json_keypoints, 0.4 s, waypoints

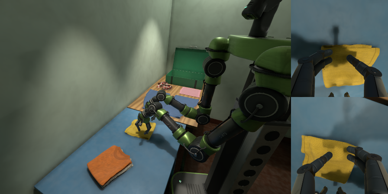R 471 -280 72, 7 -1 -100, -100 -1 -7, 35, tips 0 -26 145, 12 26 146, -12 26 146. L 511 -124 69, 7 -1 -100, 94 -33 7, 35, tips 0 27 145, 12 -26 146, -12 -25 146. Base. Camera 449 640 742, 5 -89 -46, -100 -7 2
{"right": {"points": [463.0, -278.9, 192.0, 499.0, -279.7, 74.3, 443.8, -280.5, 70.4], "thumb": [0.0, -26.4, 145.0], "index": [11.5, 26.2, 146.1], "middle": [-11.5, 25.7, 146.2]}, "left": {"points": [503.1, -122.5, 189.1, 536.8, -133.3, 71.2, 485.0, -115.1, 67.6], "thumb": [0.0, 26.6, 145.2], "index": [11.5, -25.5, 146.4], "middle": [-11.5, -25.4, 146.5]}, "base": [0.0, 0.0, 0.000]}

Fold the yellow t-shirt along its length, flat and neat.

{"right": {"points": [450.7, -273.6, 191.2, 489.9, -273.6, 74.2, 432.4, -274.7, 69.2], "thumb": [0.0, -27.8, 145.3], "index": [11.5, 27.5, 146.3], "middle": [-11.5, 27.0, 146.4]}, "left": {"points": [488.6, -122.9, 188.8, 525.7, -134.7, 71.7, 471.6, -116.4, 66.7], "thumb": [0.0, 28.0, 145.5], "index": [11.5, -26.7, 146.5], "middle": [-11.5, -26.6, 146.7]}, "base": [0.1, 0.1, 0.000]}
